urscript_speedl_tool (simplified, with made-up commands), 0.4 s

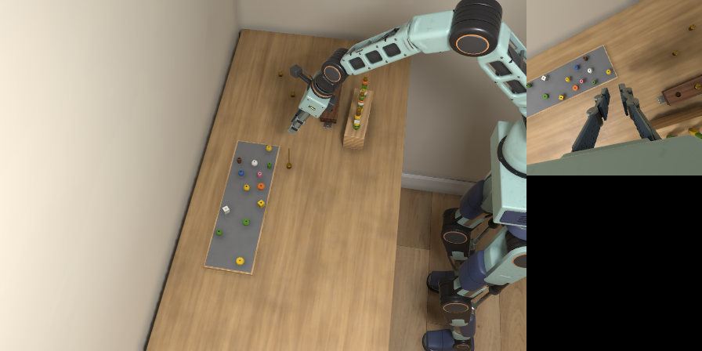R 45 1321 1072, -36 92 13, 35 0 94, 24. Base. Camera 1468, -3 83 56, 100 3 0

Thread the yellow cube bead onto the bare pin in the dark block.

speedl(in_tool([0.021, -0.130, 0.019, 0.24, -0.13, -0.64]), a=5)
rq_move(211)
set_base([0.000, 0.000, 0.000])
